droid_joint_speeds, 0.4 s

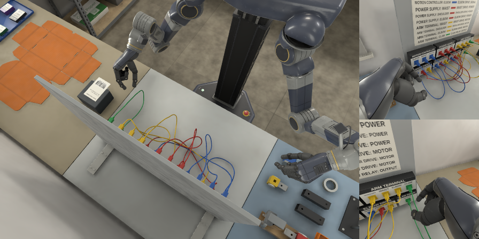R joints 64 34 -45 133 31 -95 62, 457 -262 264, 45 45 -77, 77 -64 8, 11, tips 15 28 125, 15 66 125, 7 43 74, -10 40 66, -21 39 60. L joints 60 47 -10 90 79 -115 -6, 422 360 271, -3 -61 -79, -95 25 -16, 11, tips 15 -28 124, 15 -65 125, 7 -43 74, -10 -40 66, -21 -39 59. Torso joints 530. Base. Camera 738 181 1056, -31 -23 -92, -54 84 -3

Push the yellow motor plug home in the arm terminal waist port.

[-0.89, 0.26, -0.33, -0.05, -1.20, -0.69, 1.16, 0.88, 0.000, 0.000, 0.000, 0.000, 0.000, 0.000, 0.000, 0.000, 0.000, 0.000, 0.000, 0.000, 0.000, 0.000, 0.000, 0.00, 0.01, 0.00, 0.01, 0.01, 0.00, 0.01, 0.88, 0.000, 0.000, 0.000, 0.000, 0.000, 0.000, 0.000, 0.000, 0.000, 0.000, 0.000, 0.000, 0.000, 0.000, 0.000, -0.003, 0.000, 0.000, 0.000]
